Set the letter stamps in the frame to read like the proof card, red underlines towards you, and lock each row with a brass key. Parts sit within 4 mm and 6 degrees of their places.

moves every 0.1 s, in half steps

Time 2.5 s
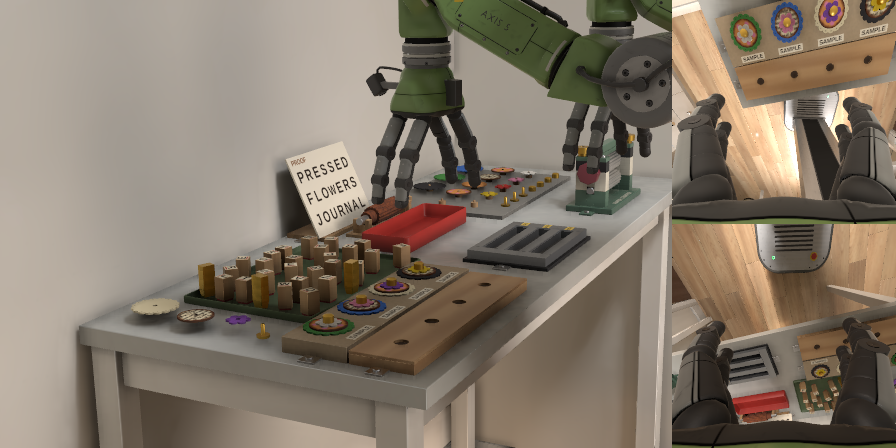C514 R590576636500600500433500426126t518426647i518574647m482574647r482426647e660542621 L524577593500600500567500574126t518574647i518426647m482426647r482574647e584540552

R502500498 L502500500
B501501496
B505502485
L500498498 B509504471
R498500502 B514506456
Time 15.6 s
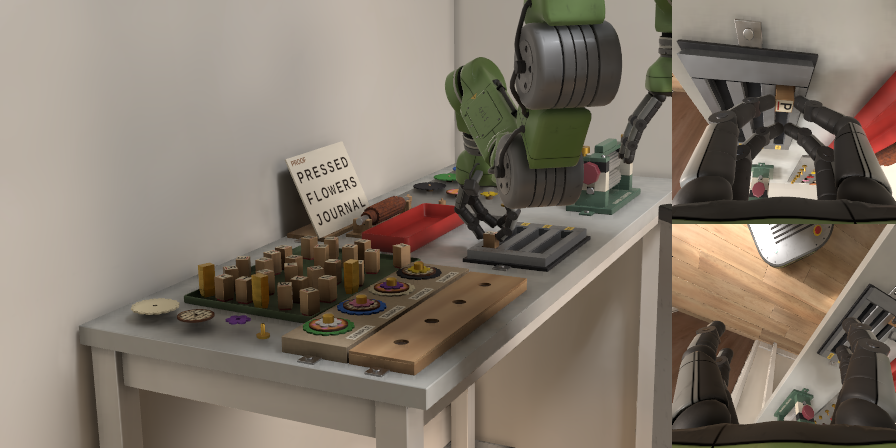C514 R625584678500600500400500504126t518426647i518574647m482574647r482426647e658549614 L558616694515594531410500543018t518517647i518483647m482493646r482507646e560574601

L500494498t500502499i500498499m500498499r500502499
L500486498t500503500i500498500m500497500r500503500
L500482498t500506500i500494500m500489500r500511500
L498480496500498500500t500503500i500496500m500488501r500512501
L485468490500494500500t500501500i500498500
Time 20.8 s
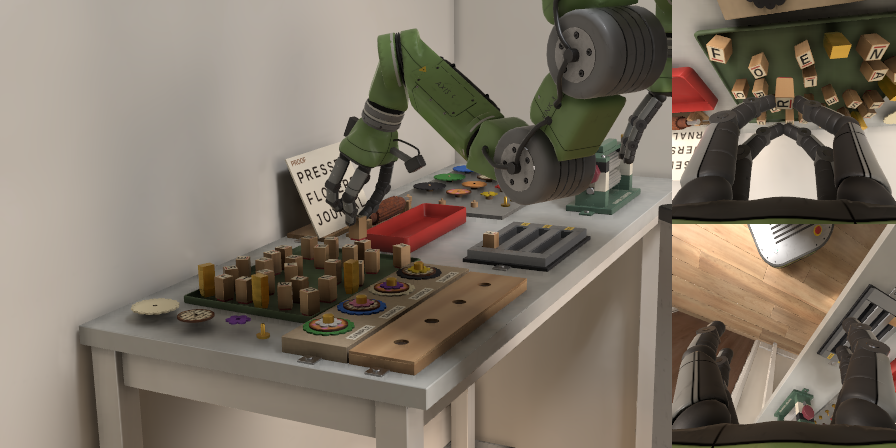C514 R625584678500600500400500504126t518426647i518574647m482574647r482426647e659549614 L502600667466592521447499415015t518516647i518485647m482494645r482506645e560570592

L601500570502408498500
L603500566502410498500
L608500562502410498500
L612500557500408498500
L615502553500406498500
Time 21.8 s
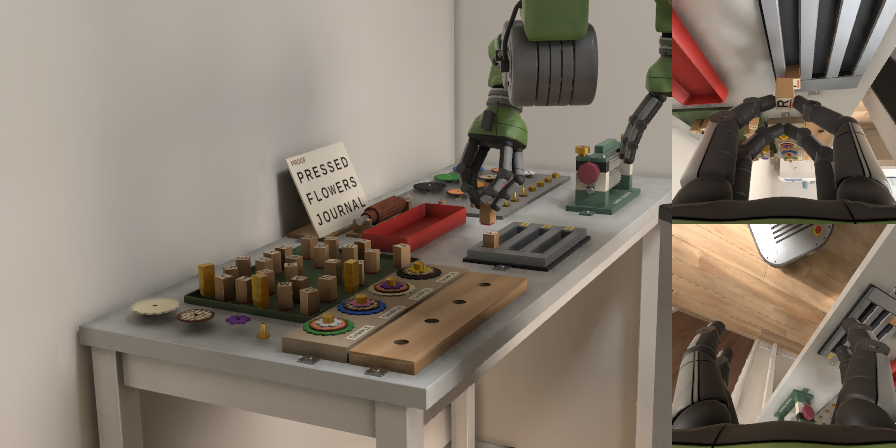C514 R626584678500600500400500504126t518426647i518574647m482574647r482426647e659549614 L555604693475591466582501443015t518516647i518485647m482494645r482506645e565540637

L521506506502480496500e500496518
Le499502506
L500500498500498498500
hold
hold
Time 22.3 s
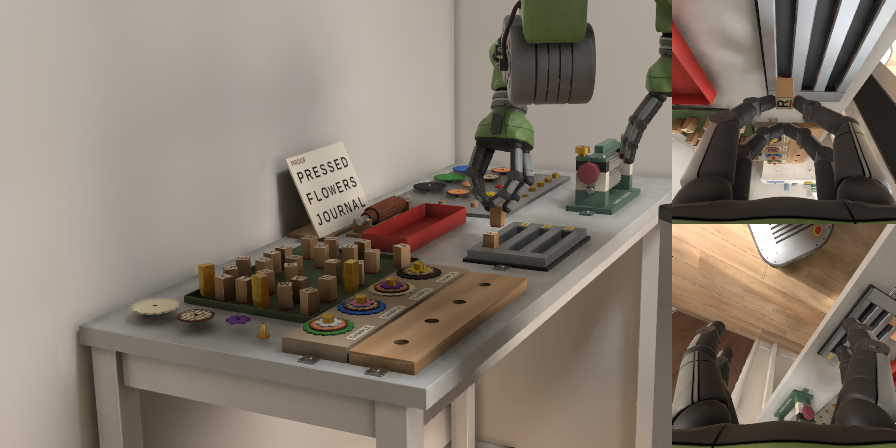C514 R626584678500600500400500504126t518426647i518574647m482574647r482426647e659549614 L558605694480591465587500451015t518516647i518485647m482494645r482506645e565539639

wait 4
L498498498
hold
hold
hold
L498508498
L498518498
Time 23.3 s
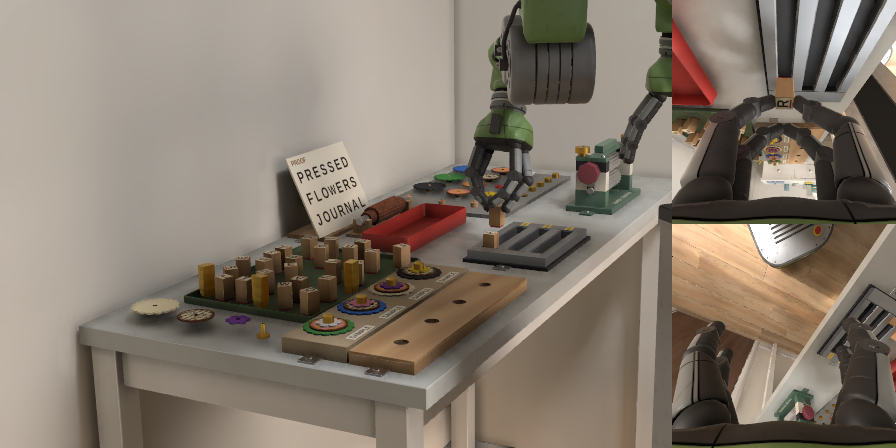C514 R626584678500600500400500504126t518426647i518574647m482574647r482426647e659549614 L558606694480591465587500451015t518516647i518485647m482494645r482506645e565540639

L498526498500498500500
L500528498
L500528498502500500500
L498524496
L498518496
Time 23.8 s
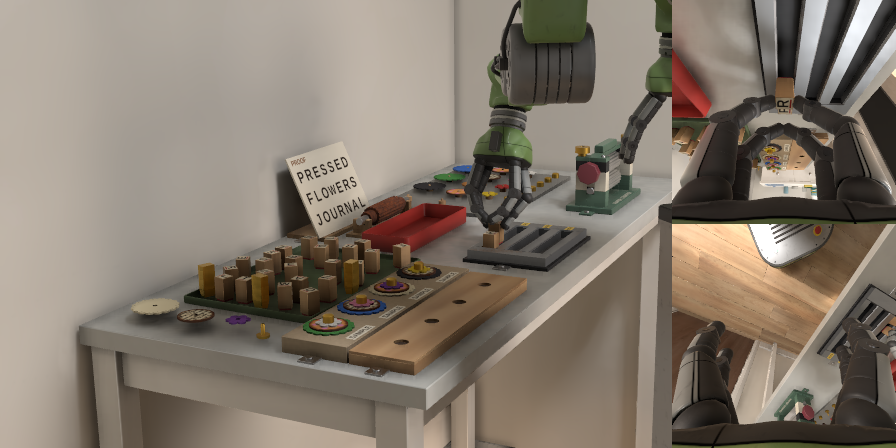C514 R626584678500600500400500504126t518426647i518574647m482574647r482426647e659549614 L557613694480591465587500451015t518516647i518485647m482494645r482506645e565544639

L499514494
L499508494
L497506494
hold
hold
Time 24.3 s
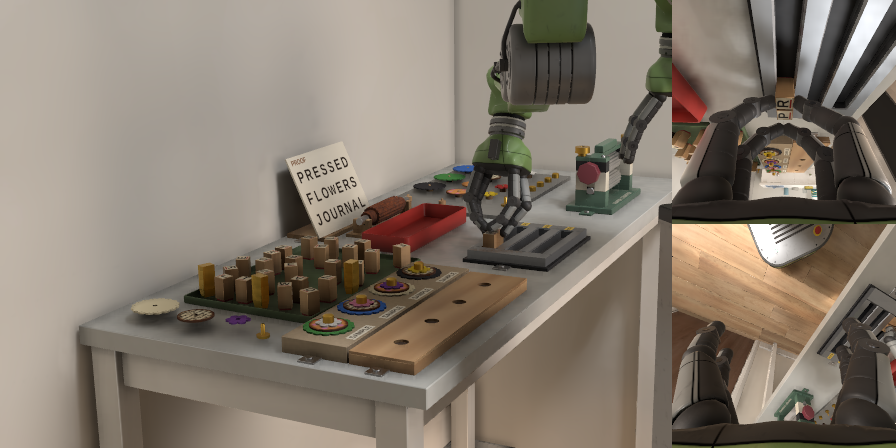C514 R626584678500600500400500504126t518426647i518574647m482574647r482426647e659549614 L557616693480592465587500451015t518516647i518485647m482494645r482506645e565545639

hold
Lt500495499i500507498m500505498r500495498
L498502498t500501500i500501500m500501500r500499500
Li500499500m500499500r500501500
L500498498t500501500i500498500m500499500r500501500
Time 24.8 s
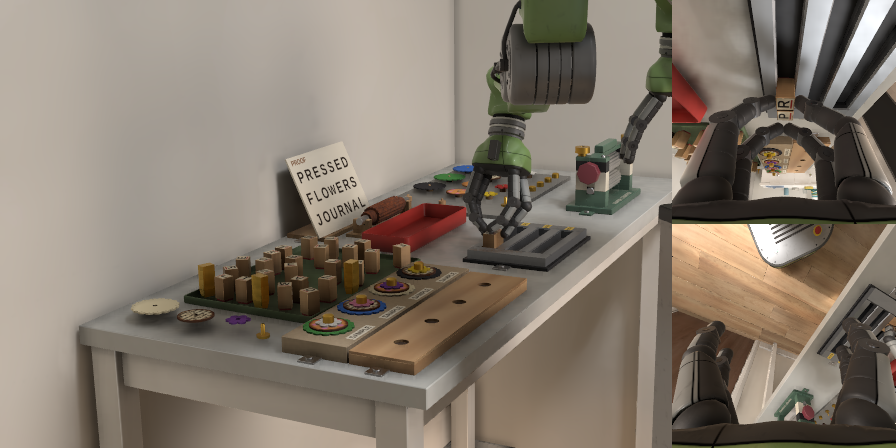C514 R626584678500600500400500504126t518426647i518574647m482574647r482426647e659549614 L557616693480592465587500451018t518518647i518484647m482493646r482507646e565545639

L500492498t500501500i500497500m500498500r500502500
L500486498t500502500i500497500m500497500r500503500
L498484498t500506499i500495499m500489500r500511500
L496480496t500504499i500497499m500488500r500512500
L487470490500504500500t500501500i500499500
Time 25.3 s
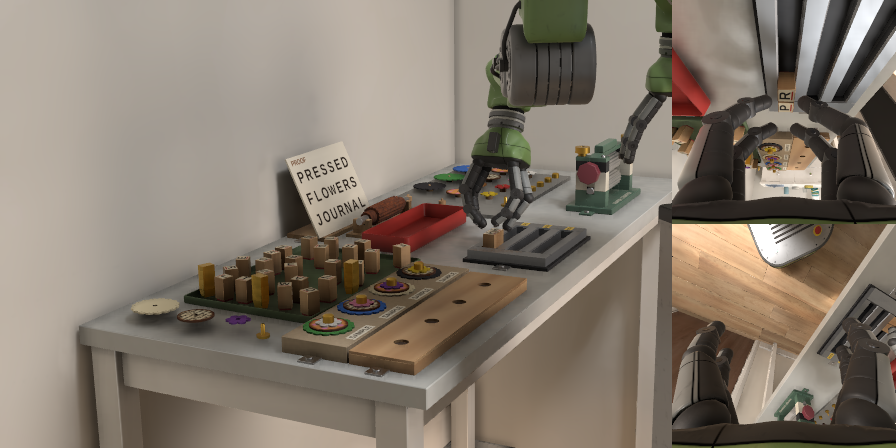C514 R626584678500600500400500504126t518426647i518574647m482574647r482426647e659549614 L556612693480592465587500451028t518523646i518479646m482482646r482518646e565544638

L472462485500510500500e492494481
L445468472500518500500e484508464
L418484457498528500500m500499501r500501501e478518449
L397494446498536500500
L384498441500540502500
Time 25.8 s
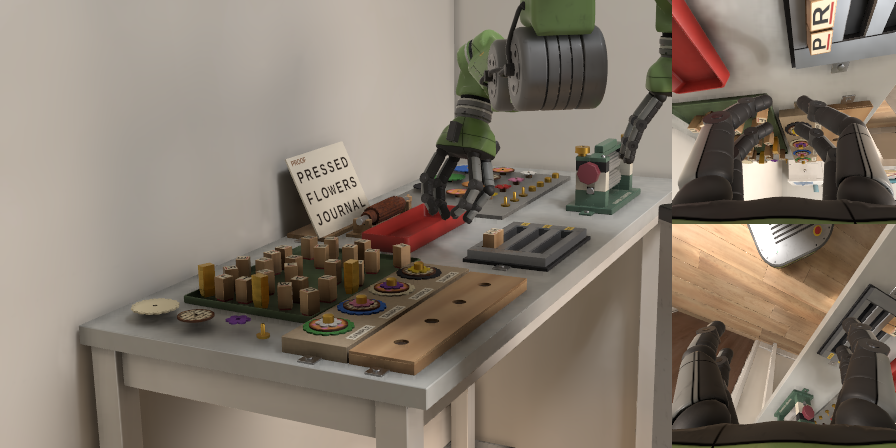C514 R626584678500600500400500504126t518426647i518574647m482574647r482426647e659549614 L540606685474592470576500435027t518521647i518479647m482479647r482521647e560547627

L378500438500540502500
L374498437500542502500
L376500438500544502500
L378500438500544502500
L378500438500542502500
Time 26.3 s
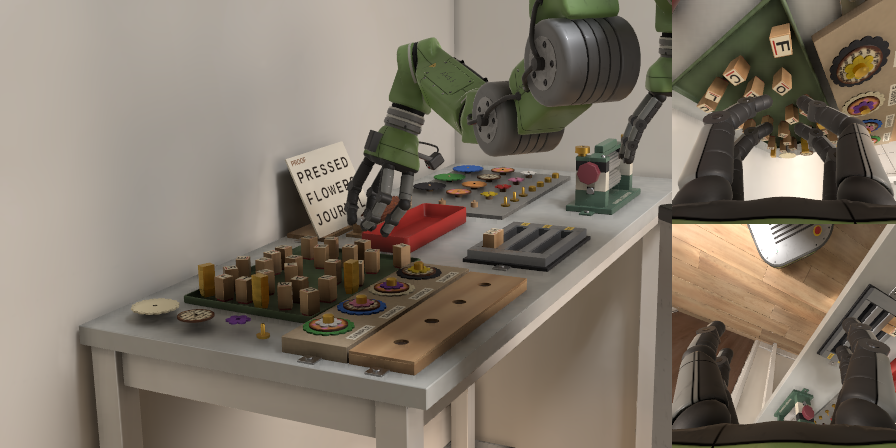C514 R625584678500600500400500504126t518426647i518574647m482574647r482426647e659549614 L504606668465592483543500410027t518521647i518479647m482479647r482521647e555558609

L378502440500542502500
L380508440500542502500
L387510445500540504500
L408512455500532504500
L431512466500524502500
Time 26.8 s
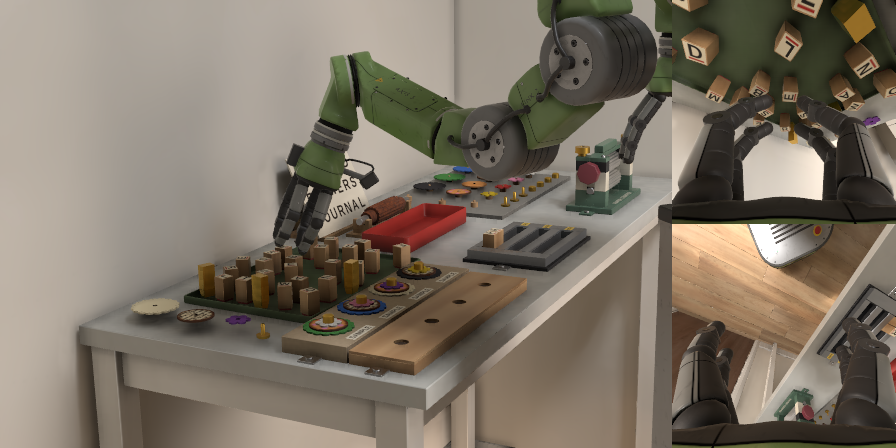C514 R625584678500600500400500504126t518426647i518574647m482574647r482426647e659549614 L477609656461592495513500401027t518521647i518479647m482479647r482521647e551564601

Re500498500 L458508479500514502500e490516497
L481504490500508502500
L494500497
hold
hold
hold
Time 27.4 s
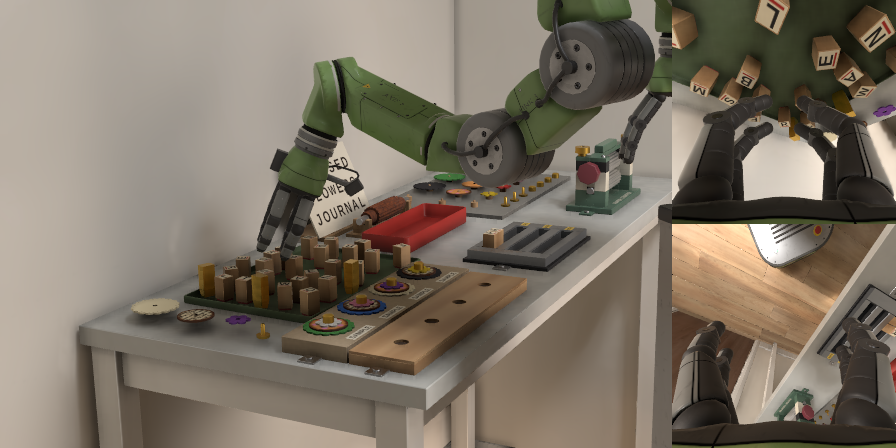C514 R625584678500600500400500504126t518426647i518574647m482574647r482426647e659549614 L471610653460592498505500400027t518521647i518479647m482479647r482521647e550566601

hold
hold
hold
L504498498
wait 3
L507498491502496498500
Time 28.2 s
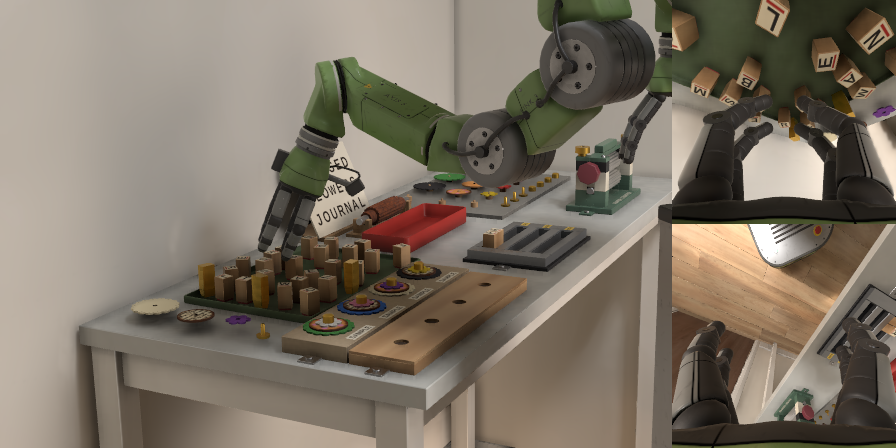C514 R625584678500600500400500504126t518426647i518574647m482574647r482426647e659549614 L472610653460592498506500400027t518521647i518479647m482479647r482521647e550566601

L516498482500492496500
L532498463501486494500
L544498453501480492500
L539498456501482492500
L523498472501488494500
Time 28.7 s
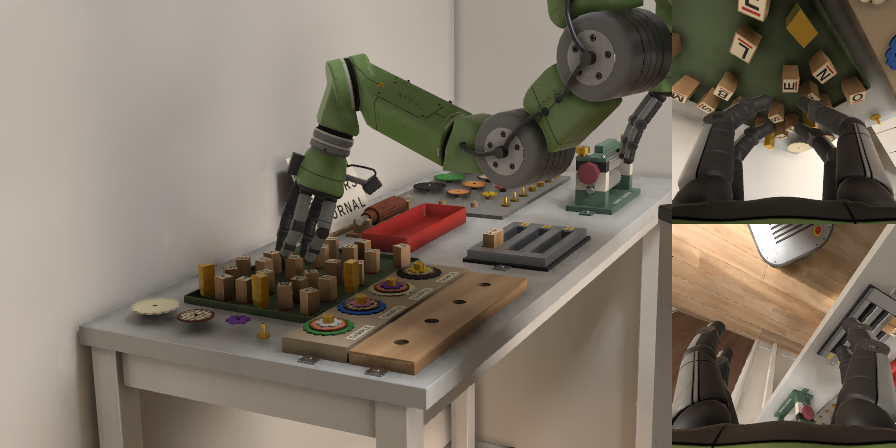C514 R625584678500600500400500504126t518426647i518574647m482574647r482426647e659549614 L480610644466594494519500402027t518521647i518479647m482479647r482521647e555565596

L510500487
L502500496
hold
hold
hold
hold
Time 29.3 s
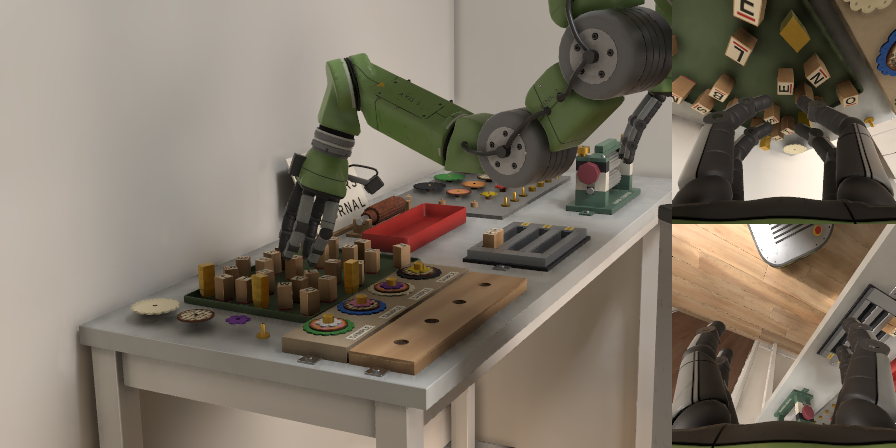C514 R625584678500600500400500504126t518426647i518574647m482574647r482426647e659549614 L481610643467594493520500402027t518521647i518479647m482479647r482521647e556565595

hold
L502510498
L504522498
L504526498
L502524498t500497500i500503500m500504500r500496500
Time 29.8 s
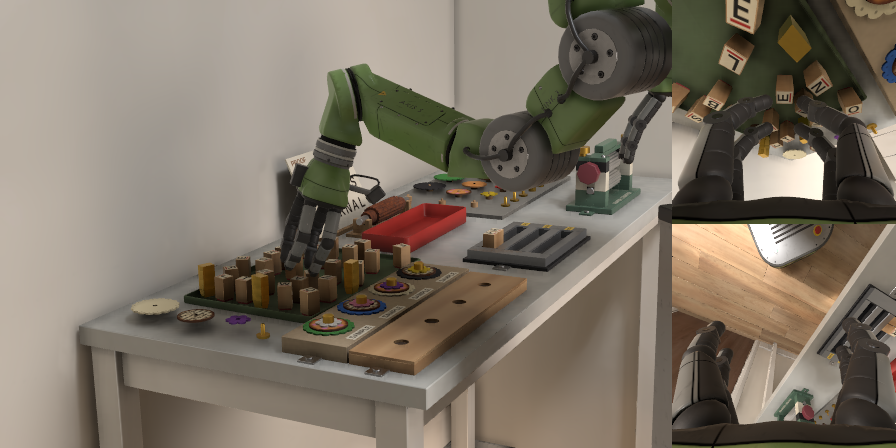C514 R625584678500600500400500504126t518426647i518574647m482574647r482426647e659549614 L481614643467594493520500402026t518521647i518479647m482479647r482521647e556566594

L500516500t500494500i500505500m500506500r500494500
Li500505500m500506500r500494500
L500500500t500494500i500505500m500506500r500494500
L502500498t500499500i500501500m500506500r500494500
Lm500506499r500494499
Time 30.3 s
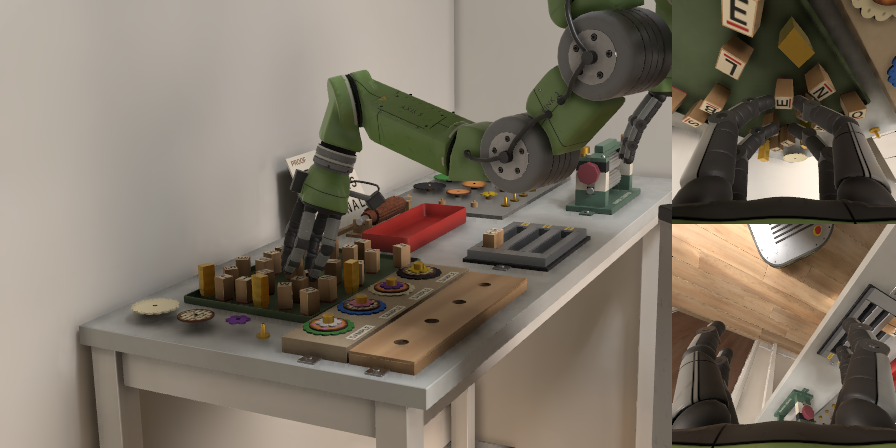C514 R625584678500600500400500504126t518426647i518574647m482574647r482426647e659549614 L481616643467594493520500402018t518516647i518483647m482488647r482512647e556567594

Lm500506499r500494499
Lm500506500r500494500
hold
Lt500496499i500504499m500501499r500499499
Lt500493497i500509496m500506496r500494496
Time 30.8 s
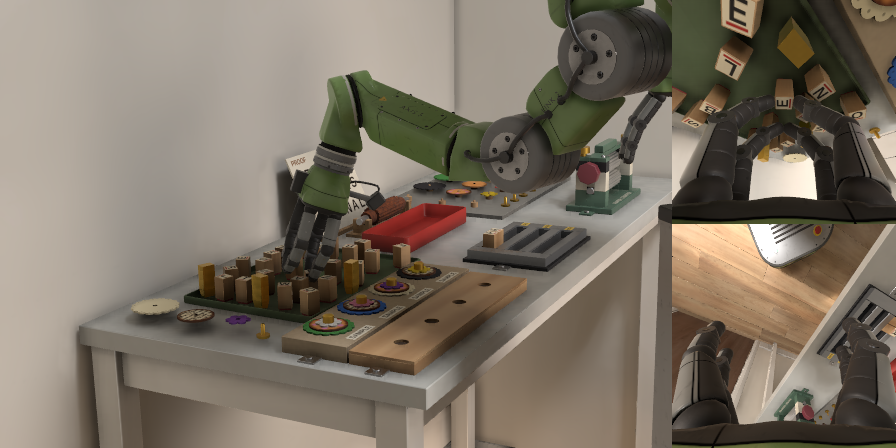C514 R625584678500600500400500504126t518426647i518574647m482574647r482426647e659549614 L481616643467594493520500402017t518516647i518483647m482493647r482507647e556567594

Lt500490496i500514495m500511494r500489494
L500494498t500490496i500515494m500511494r500489494
L500486498502498496500
L500466500503498492500
L500450502503500488500
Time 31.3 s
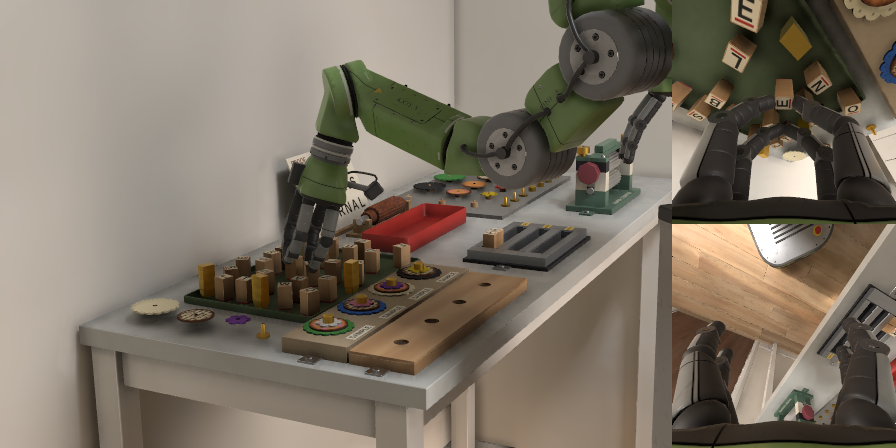C514 R625584678500600500400500504126t518426647i518574647m482574647r482426647e659549614 L481611643470595494521500402015t518515647i518484646m482494645r482506645e556566595

L505442511504498486500
L511444523504492484500
L525460547504484484500
L541478567504480486500
L561490585501474492500
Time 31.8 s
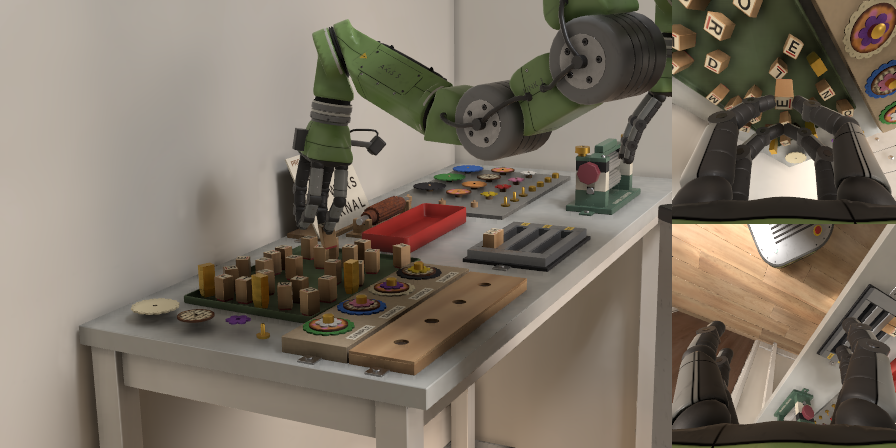C514 R625584678500600500400500504126t518426647i518574647m482574647r482426647e659549614 L488601655483598494532500405015t518515647i518484646m482494645r482506645e549558602

L576496595500470496500
L590498597502470498500
L598498592502470500500e509480543
L605498584502470500500e513480544
L612500577502468498500e517480544
